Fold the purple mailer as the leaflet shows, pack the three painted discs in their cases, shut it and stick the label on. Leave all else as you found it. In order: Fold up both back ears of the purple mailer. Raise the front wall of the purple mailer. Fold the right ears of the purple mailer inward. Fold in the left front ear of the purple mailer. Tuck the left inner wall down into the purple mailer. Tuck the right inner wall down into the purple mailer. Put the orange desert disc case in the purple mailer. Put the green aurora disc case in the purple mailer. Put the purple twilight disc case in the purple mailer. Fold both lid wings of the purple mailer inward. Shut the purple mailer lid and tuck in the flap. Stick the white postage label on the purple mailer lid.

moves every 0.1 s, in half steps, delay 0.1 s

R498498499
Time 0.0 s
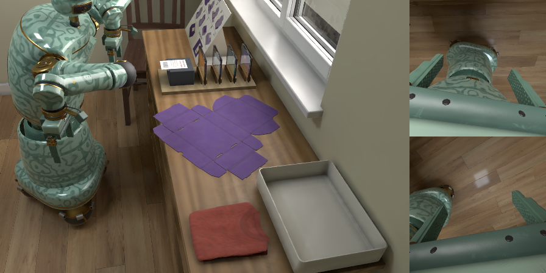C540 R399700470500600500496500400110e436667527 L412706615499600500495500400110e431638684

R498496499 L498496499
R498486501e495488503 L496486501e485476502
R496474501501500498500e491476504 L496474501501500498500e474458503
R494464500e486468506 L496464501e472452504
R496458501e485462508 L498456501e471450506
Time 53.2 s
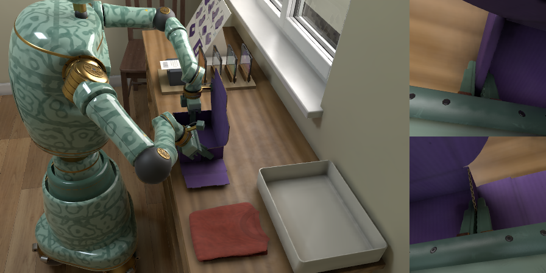C540 R513728497572568514518501402002e473668420 L496730544501600500518500402009e466651606

L501524502510498503490
L501526502513498504500
L501526502513498504500
hold
hold
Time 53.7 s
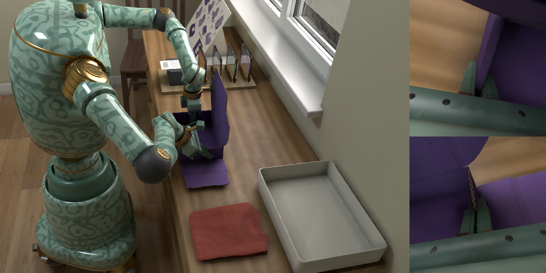C540 R513728497572568514518501402002e473668420 L496730544500600501518501402009e467651605

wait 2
L504516501499498502500
L506506502490498499500
L501508502494498500500
L498514501502498501500
L500520500510498503500
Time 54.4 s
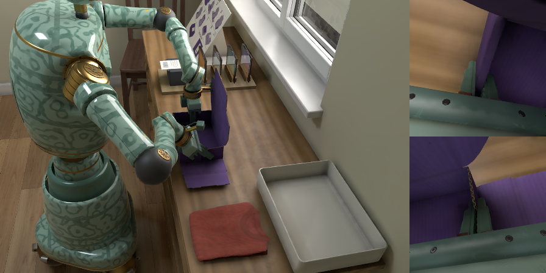C540 R513728497571568515519501402002e473668419 L496730544501600499518499402008e466651607

L502524499515496504500
L502526499515496504500
L502526499
hold
hold
L502514499506498502500
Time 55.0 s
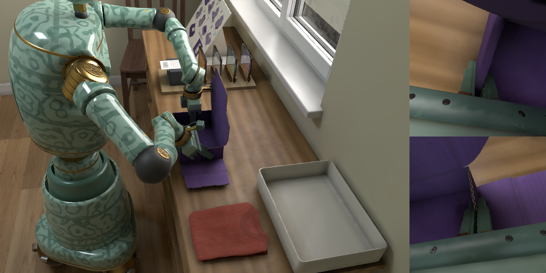C540 R513728497572568514518501402002e473668420 L496730544500600501519501402009e467651605

L502502499498498499511
L503500497
L502498494
hold
hold
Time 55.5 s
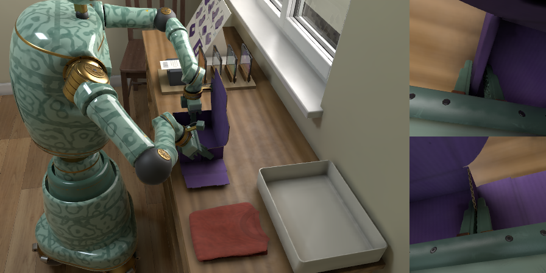C540 R513728497572568514519501402002e473668419 L497730543501600500519500402020e467651605

hold
L502500501499500502500
L502500501499500502496
L501496504
L500490506500500500496
L500488506
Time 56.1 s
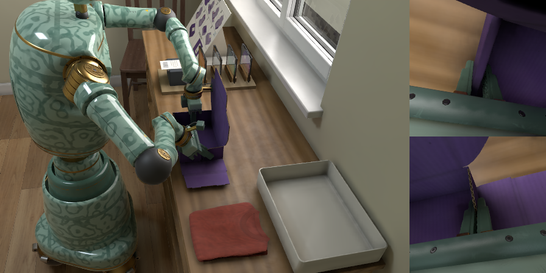C540 R513728497572568514519501402002e473668420 L497729544500600500519500402016e467651606

L501490504500498500496
hold
L501498504499500502497
hold
hold
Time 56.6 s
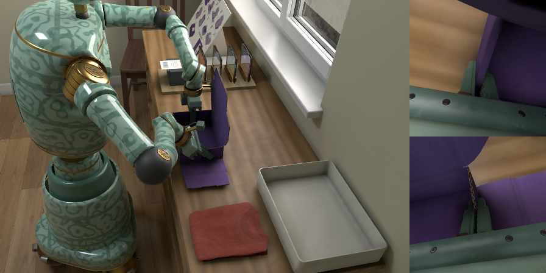C540 R513728497571568515519502402002e473668419 L496727544500600500519500402008e466650607

L501500504500498500500
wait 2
L501508502
L501516502
L501520502
L501526504e501508496
hold
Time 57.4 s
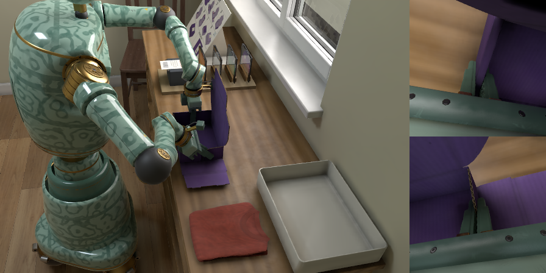C540 R513728497572568514519501402002e473668420 L496728544500600499519499402008e466650607

L501526504
hold
hold
L501530504
L501534504
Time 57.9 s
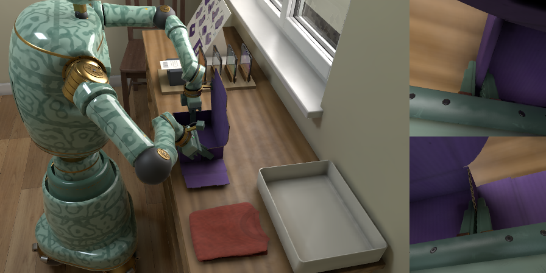C540 R513728497572568514519501402002e473668420 L496728544500600499519499402009e467649606

L501532504
hold
hold
L499526504
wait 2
L501510502504498487504
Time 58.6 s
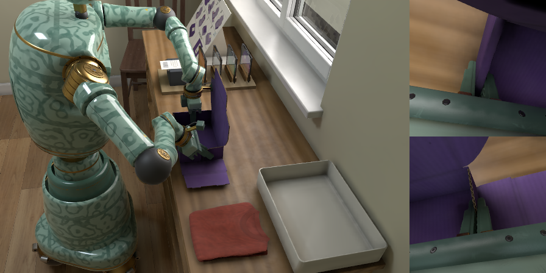C540 R513728497572568514519501402002e473668420 L497730544501600499519499402009e467650606

L504496501506498471500
L506490500507498462500
L508486500507498460500
L508490500507500462500
L508490500507500462500
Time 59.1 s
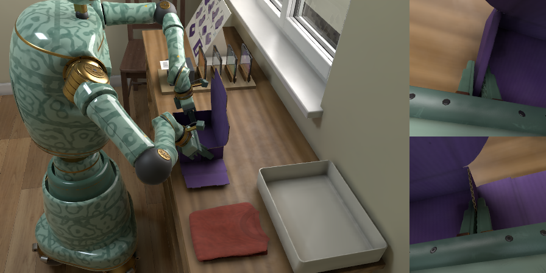C540 R513728497572568514519501402002e473668420 L498728545533594506519500402013e467644605

L508490500507500462500
L510492501509500463497
L510494501509500463500e503508476
L510494501506500466497e501530488
L506500500504500478500e500536500
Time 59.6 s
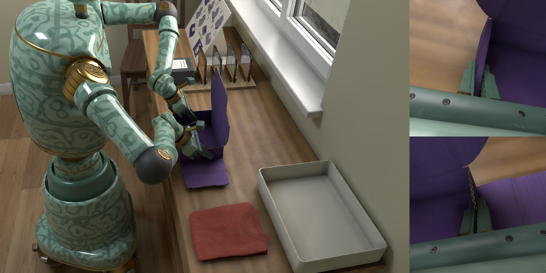C540 R513728497572568514519501402002e473668420 L500725545561578512519500402009e467643601

L506506502e499532502
L504514501e498530506
L504520501e497532503
L504528501
L504530501
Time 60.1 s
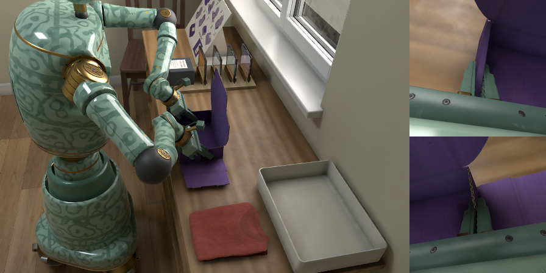C540 R513728497572568514519501402002e473668420 L500726545567573512518500402009e467651602

L502526501
L502520501
hold
hold
L502526501
L502532501e496534501
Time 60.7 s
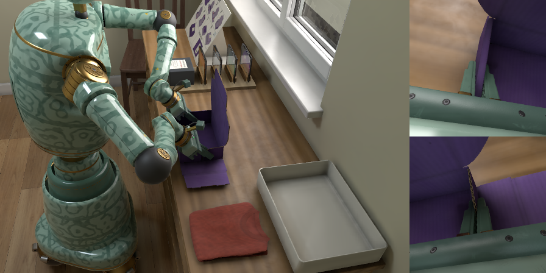C540 R513728497572568514519501402002e473668420 L500727545567573512518500402009e467652602

L502532501
hold
hold
hold
R502512499499500502500 L504514501
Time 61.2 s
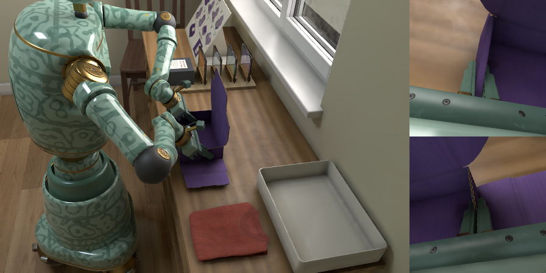C540 R513728497572568514518501402002e473668420 L500728545566574512518500402009e466654603

R504504501 L504502501
R504502501498500506500 L504498501
R504500501500500508500 L504500501
R499500502500500506500 L502506501
R499502502499500504500 L500514500
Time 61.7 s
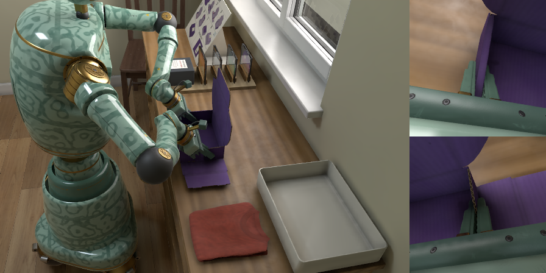C540 R514728497569571514518502402002e473667420 L501728545565575512518500402009e467654604

L500520500
L499526502
hold
L499526502
hold
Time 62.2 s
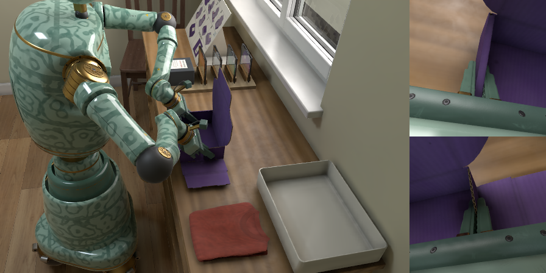C540 R514728497568572513518501402002e474667420 L501728545565575512519500402009e466655604

hold
hold
hold
hold
hold
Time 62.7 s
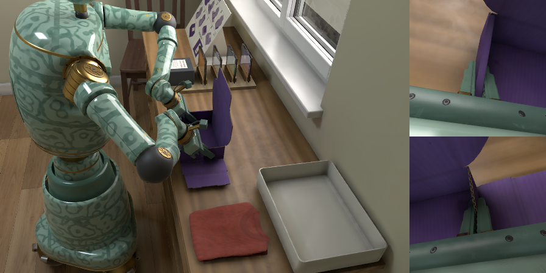C540 R514728497569572513518501402002e474667420 L501728545565575512519500402009e466655604

hold
hold
hold
hold
hold
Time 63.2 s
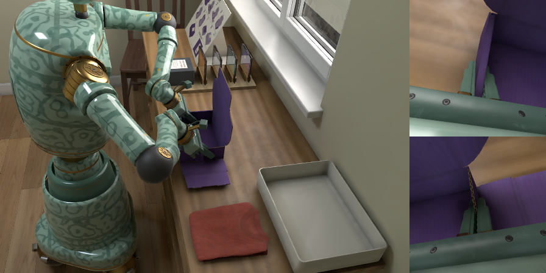C540 R514728497569572513518501402002e474667420 L501728545565575512519500402009e466655604

hold
hold
hold
hold
hold
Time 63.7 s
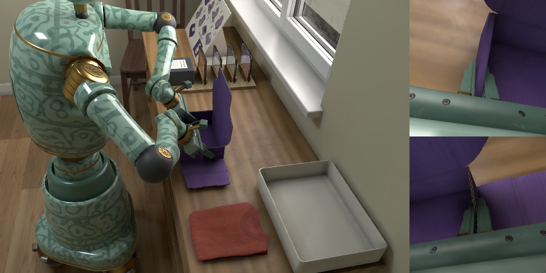C540 R514728497569572513518501402002e474667420 L501729545565575512519500402009e466655604

hold
hold
hold
hold
hold
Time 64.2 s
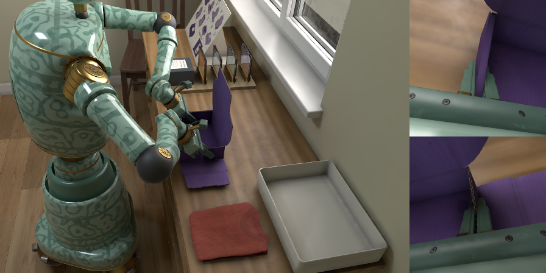C540 R514728497569572513518501402002e474667420 L501729545565575512519500402009e466655604

hold
hold
hold
R499506502502498494500 L501524502
R498510501501498490500
